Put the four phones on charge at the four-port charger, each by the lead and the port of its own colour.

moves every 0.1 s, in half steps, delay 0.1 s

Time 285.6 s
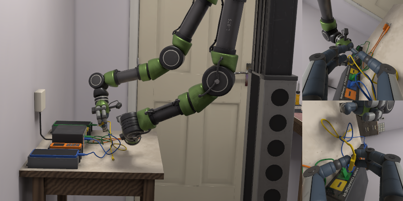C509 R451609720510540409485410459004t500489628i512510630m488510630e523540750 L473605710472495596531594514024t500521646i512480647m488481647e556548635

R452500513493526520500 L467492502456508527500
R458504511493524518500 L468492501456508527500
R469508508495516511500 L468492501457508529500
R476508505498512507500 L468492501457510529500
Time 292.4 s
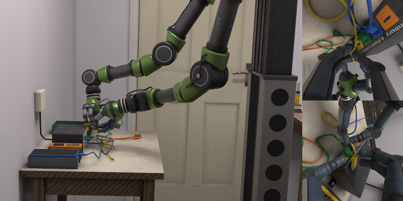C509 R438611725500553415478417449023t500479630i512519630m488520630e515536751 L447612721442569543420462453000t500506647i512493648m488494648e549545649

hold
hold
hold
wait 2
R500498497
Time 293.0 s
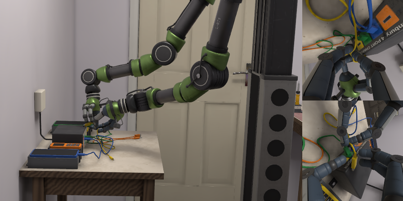C509 R438611725501554416477418447023t500479630i512519630m488520630e514535751 L447612721442569543420462453000t500506647i512493648m488494648e550545649

hold
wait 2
R502498499509498496500
R502496499521496492500
R500494497535492487500
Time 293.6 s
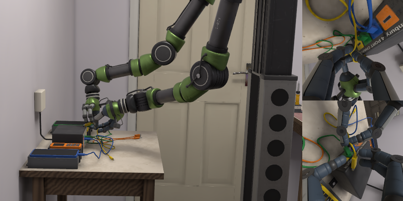C509 R438611725502556417477420445023t500479630i512519630m488520630e514535750 L447612721442569543420462453000t500506647i512493648m488494648e549545649

R501494494547490483500
R501494494555490480500
R500492493559490479500
R499494496559488482500
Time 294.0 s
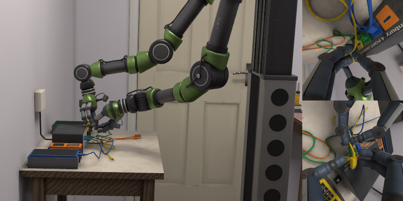C509 R438611725512575436473440425023t500479630i512519630m488520630e510533746 L447612721442569543420462453000t500506647i512493648m488494648e549545649

R500496497559484486500
R502496496559480489500
R502496496557480490500
R502496496549482492500
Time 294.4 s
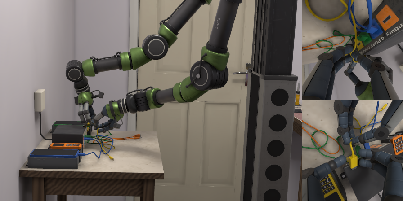C509 R438611726524591467477472407023t500479630i512519630m488520630e504528738 L447612721442569543420462453000t500506647i512493648m488494648e549545649

R503498498537486493500
R503498498524490495500
R503498500
hold
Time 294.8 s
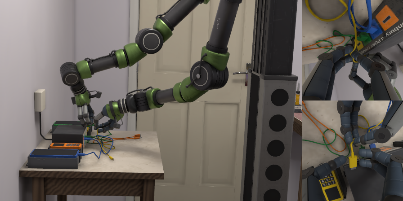C509 R438611726530595488484493402023t500479630i512519630m488520630e497522731 L447612721442569543420462453000t500506647i512493648m488494648e550545649

hold
hold
hold
hold
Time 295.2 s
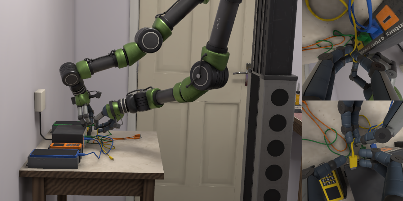C509 R438611726530595489484494401023t500479630i512519630m488520630e497521730 L447612721442569543420462453000t500506647i512493648m488494648e550545649

R502498499488506504500
R502500499478510507500t500504500i500496500m500496500
R503500500478510507500t500505500i500495500m500495500
Rt500505500m500495500
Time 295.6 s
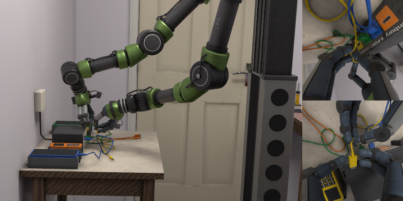C509 R438611726527594481481486403020t500481630i512518630m488518630e499523732 L447612721442569543420462453000t500506647i512493648m488494648e550545649

Rt500505500i500495500m500495500
Rt500505500i500495500m500495500
Rt500500499i500495500m500501500
Rt500502499i500500499m500498499
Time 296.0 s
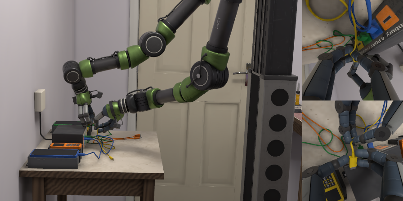C509 R438611726526594477480482404011t500485630i512512630m488515631e501525734 L447612721442569543420462453000t500506647i512493648m488494648e550545649

Rt500506497i500498499m500495498
hold
Ri500498499
hold
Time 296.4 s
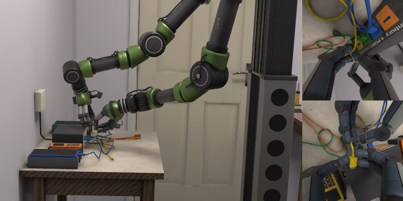C509 R438611726526594477480482404010t500486629i512512630m488515631e501525734 L447612721442569543420462453000t500506647i512493648m488494648e550545649

hold
Rt500504498i500499499m500496498
Rt500500499i500502500m500499499
Rt500495500i500506500m500502499
Rt500494500i500506500m500503499
Rt500495500m500504499
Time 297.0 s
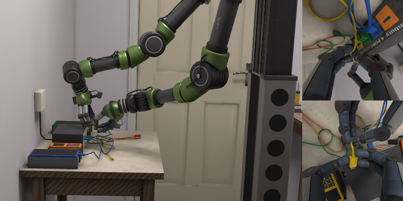C509 R438611726526594477480482404013t500485629i512514630m488516631e501525734 L447612721442569543420462453000t500506647i512493648m488494648e550545649

Rm500503500
R502498499494502499500t500499500m500501500
R502498499487508499500
R502498499483510500500
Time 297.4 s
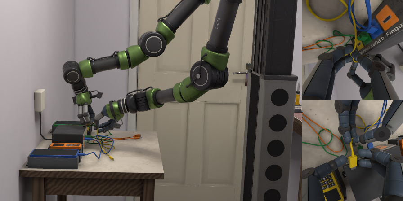C509 R438611725526594477480482404021t500480629i512518630m488519630e501525734 L447612721442569543420462453000t500506647i512493648m488494648e550545649

hold
hold
hold
hold
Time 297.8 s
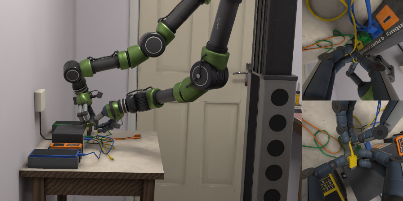C509 R438611725525592468475474406021t500480629i512518630m488519630e501526736 L447612721442569543420462453000t500506647i512493648m488494648e550545649

hold
hold
R503498500504498499500
R503498500507498500500t500504500i500496500m500496500
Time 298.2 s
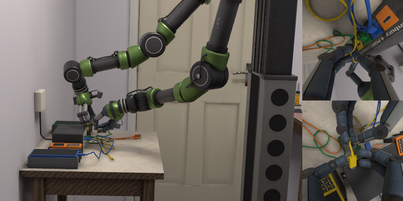C509 R438611725525592468475474406021t500480629i512518630m488519630e501526736 L447612721442569543420462453000t500506647i512493648m488494648e550545649

Rt500505500
R502498499503498500500t500505500i500496500m500496500
Rt500505500i500496500m500496500
Rt500499500i500496500m500501500
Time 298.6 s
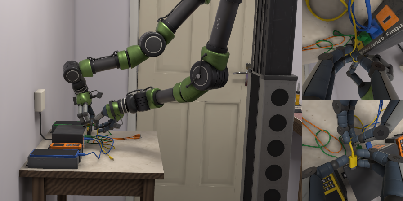C509 R438611725526592471476477405014t500484630i512515630m488516630e500525735 L447612721442569543420462453000t500506647i512493648m488494648e550545649

Rt500501499i500501500m500499499
Rt500503498i500500499m500498498
Rt500505498i500499499m500496499
Rt500504498
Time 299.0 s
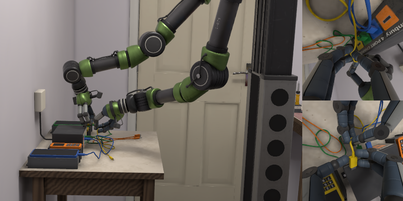C509 R438611725526592472477477405012t500485629i512513630m488516630e500525735 L447612721442569543420462453000t500506647i512493648m488494648e550545649

hold
Rt500503498
hold
Rm500496498
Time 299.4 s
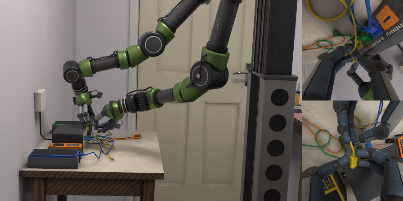C509 R438611725526592472477477405011t500487628i512513630m488516631e500525735 L447612721442569543420462453000t500506647i512493648m488494648e550545649

hold
hold
Rm500497498
Rt500498500i500501500m500499499
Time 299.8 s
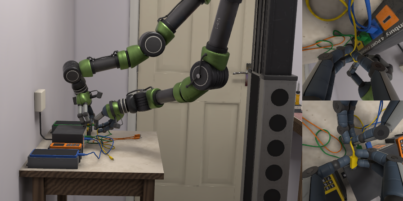C509 R438611725526592472477477405010t500487628i512513630m488516631e500525735 L447612721442569543420462453000t500506647i512493648m488494648e550545649

Rt500494501i500505500m500503500
Rt500493502i500506501m500504501
Rm500504501
hold
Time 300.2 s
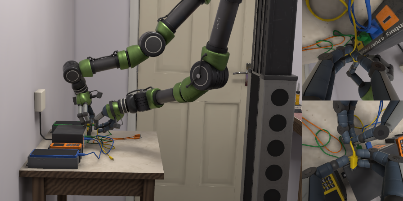C509 R438611725526592472477477405017t500483628i512516630m488517630e500525735 L447612721442569543420462453000t500506647i512493648m488494648e550545649

R502498499504500499500i500501500m500501500
R503498500512496499500
R503496500514496499500
hold
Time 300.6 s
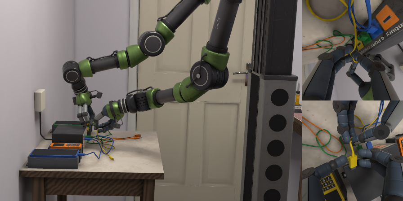C509 R438611726526593474477480405021t500480629i512519631m488519631e500525735 L447612721442569543420462453000t500506647i512493648m488494648e550545649

R503498498
hold
hold
hold
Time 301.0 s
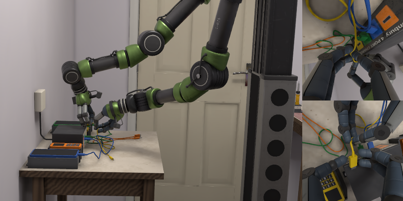C509 R438611726527594478478484404021t500480629i512519631m488519631e499524733 L447612721442569543420462453000t500506647i512493648m488494648e550545649

hold
R502496499509496499500
R503496498515494497500t500504500i500496500m500496500
R503496498515496497500t500505500i500495500m500495500
R503496498509498499500t500505500i500495500m500495500
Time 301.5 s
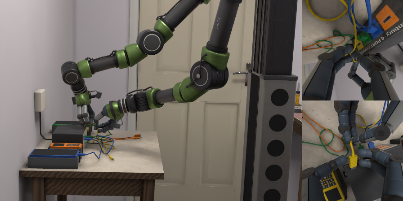C509 R438611726528594482480488403020t500481629i512518631m488518631e498523732 L447612721442569543420462453000t500506647i512493648m488494648e550545649

Rt500505500i500495500m500495500
Rt500501500i500498500m500499500
R503498500t500502498i500499499m500498498
Rt500504497i500499499m500496498
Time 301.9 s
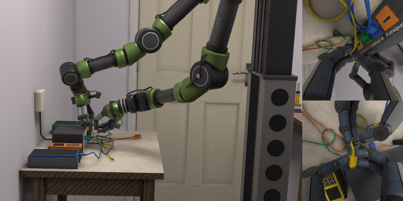C509 R438611725529595486481492402011t500485630i512513631m488515631e497521731 L447612721442569543420462453000t500505647i512493648m488494648e550545649

hold
Rt500504498i500498499
hold
hold
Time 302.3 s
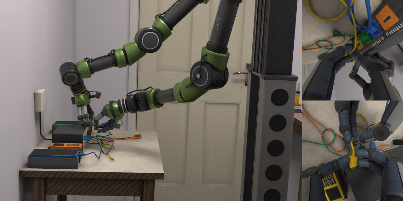C509 R438611726529595486481491402011t500486629i512512630m488515631e497521731 L447612721442569543420462453000t500506647i512493648m488494648e550545649

Rm500496498
hold
hold
R506498501
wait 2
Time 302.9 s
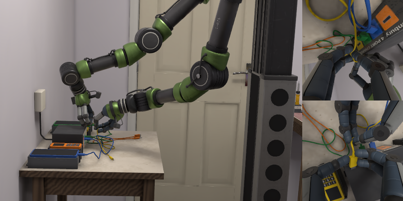C509 R438611726529595486481491402011t500486629i512512630m488515631e497521731 L447612721442569543420462453000t500506647i512493648m488494648e550545649

R503498500
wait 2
Lt500493497i500505498m500506497
Lt500499498i500501499m500501498
Lt500506498i500496499m500495498
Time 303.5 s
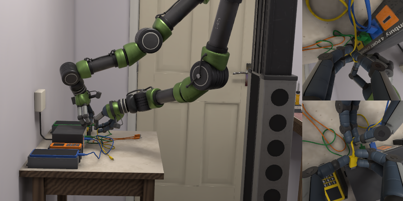C509 R438611726529595486481491402011t500486629i512512630m488515631e497522731 L447612721442569543420462453000t500505647i512492648m488494648e550545649

Lt500508499i500495499m500493499
Lt500509500i500494500m500493500
Lt500505500i500495500m500494500
Li500498500m500498500
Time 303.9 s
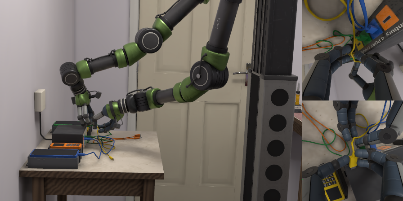C509 R438611726529595486481491402011t500486629i512512630m488515631e497522731 L447612721442569543420462453009t500514646i512488647m488488647e550545649

hold
L503496498i500501500m500501500
L506494495
L511488492t500503500i500497500m500497500
L516484488
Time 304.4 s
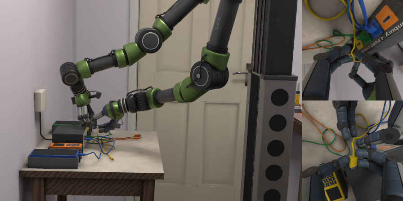C509 R438611726529595486481491402010t500486629i512512630m488515631e497522731 L448611721442569543420462453011t500515645i512487647m488487646e550546648

L521476485
L527468480
L529466472
L525470457
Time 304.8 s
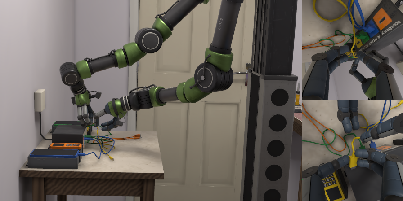C509 R438611726529595486481491402010t500486629i512512630m488515631e497522731 L451608719442569543420462453017t500517646i512484647m488484647e554547644

R504498499 L520474433
R510498500498498501500 L521470403
R519498499496496505500 L523466382
R527496500493496508500 L526462372
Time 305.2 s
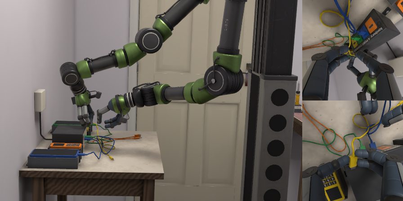C509 R438611726528595486481491402010t500486629i512512630m488515631e497522731 L454603709442569543420462453017t500517646i512484647m488483647e562548636

R533498501488492514500 L529462370
R533506501483488520500 L529462370
R528514502477482527500 L527462371
R523520501472480530500 L527462371
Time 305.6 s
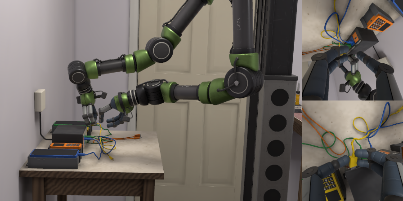C509 R443611726523596481486484402010t500486629i512512630m488515631e510532734 L459597686442569543420462453017t500517646i512484647m488483647e577547625

R516522501471480531500 L525464378
R513522501474482529500 L523468389
R509520499477484527500 L520470401
R507518500481486521500 L518472410
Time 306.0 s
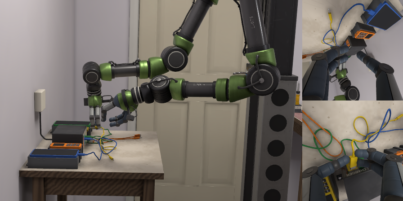C509 R445615725509594468502467405010t500486629i512512630m488515631e525541738 L463591665442569544420463453017t500517646i512484647m488483647e591544625

R504518499485490516500 L516476417
R503518500489492513500 L515476419
R500518500493494510500 L515478425
R497520500 L514476431
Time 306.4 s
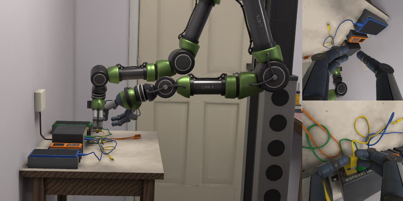C509 R446618725502591459512459410010t500486629i512512630m488515631e531543740 L466587651442569543420462453017t500517646i512484647m488483647e598542632

R497520500 L512480445499498498500
R497518500 L508486467
R497514500 L505494484
L504498495
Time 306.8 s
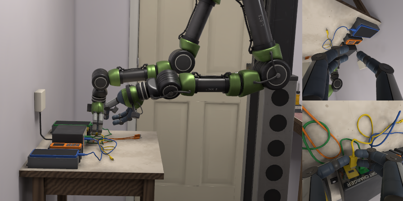C509 R445622725500590457515458411010t500486629i512512630m488515631e531543741 L467583641442569542420463452017t500517646i512484647m488483647e599541638

hold
hold
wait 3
R500500500
hold
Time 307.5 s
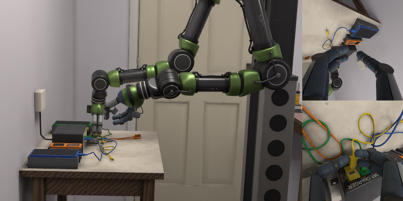C509 R445623725500591457515458410010t500486629i512512630m488515631e531543741 L468583640442570542420463452017t500517646i512484647m488483647e599541639

hold
R501498502
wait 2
R500498500498500501500
R496498501497500502500
R490498500496500501500
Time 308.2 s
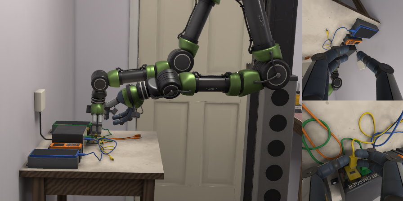C509 R444623725500590457515458411010t500486629i512512630m488515631e530543741 L468583640442570542420463452017t500517646i512484647m488483647e599541639

R487498499496498501500
R487498499
R490500500
R493500500
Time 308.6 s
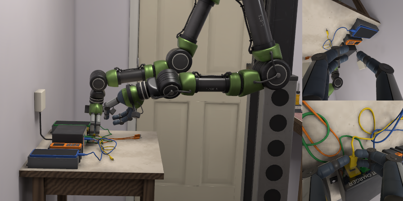C509 R442623725500589455516456412010t500486629i512512630m488515631e528542741 L468583640442570542420463452017t500517646i512484647m488483647e599541639

hold
hold
hold
R498496501
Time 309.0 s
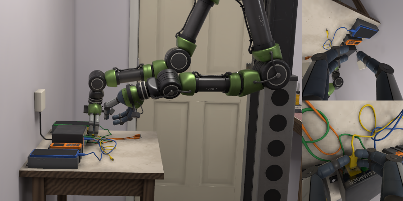C509 R441623725500589455516456412010t500486629i512512630m488515631e527542741 L468583640442570542420463452017t500517646i512484647m488483647e599541639

hold
R497496500
R496498498
hold
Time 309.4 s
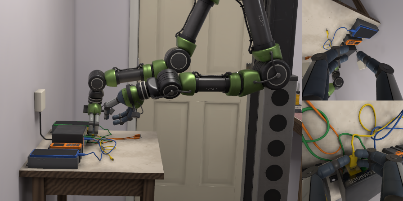C509 R441623725500589455516456412010t500486629i512512630m488515631e527542741 L468583640442570542420463452017t500517646i512484647m488483647e599541639

R497498500
hold
hold
R496498501m500497499
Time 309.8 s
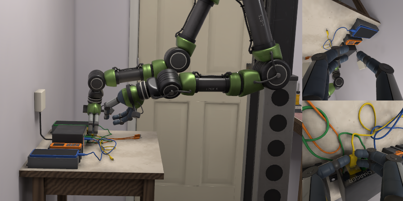C509 R441623725500589455516456412010t500486629i512512630m488514630e526541741 L468583640442570542420463452017t500517646i512484647m488483647e599541639

R494500499
R490498500500502503500i500498499m500497499
R489498498t500503499
Rt500502500
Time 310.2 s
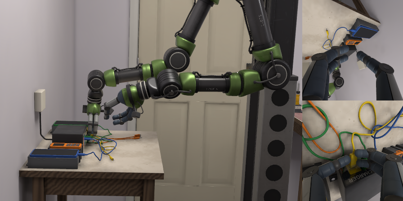C509 R440623725499589455516456412008t500488628i512512630m488514630e526541741 L468583640442570542420463452017t500517646i512484647m488483647e599541639

hold
hold
hold
R493498500t500503498m500496498
R498498501
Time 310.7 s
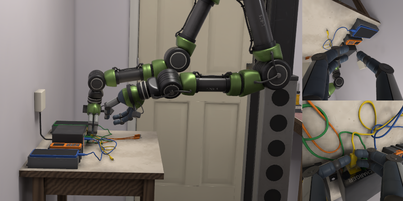C509 R440623725499589455516456412008t500488629i512513630m488514630e526541741 L468583640442570542420463452017t500517646i512484647m488483647e599541639

R503498500
R507498500t500503498i500496498m500495498
hold
R507498500t500504498i500495498m500494498
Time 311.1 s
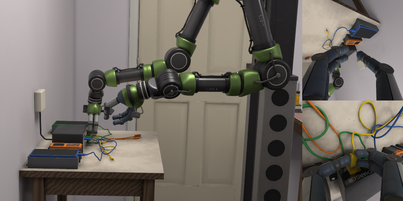C509 R440623725498589455516456412008t500488628i512512630m488514631e527542741 L467583640442570542420463452017t500517646i512484647m488483647e599541639

Rt500503499i500497499m500495498
hold
hold
hold
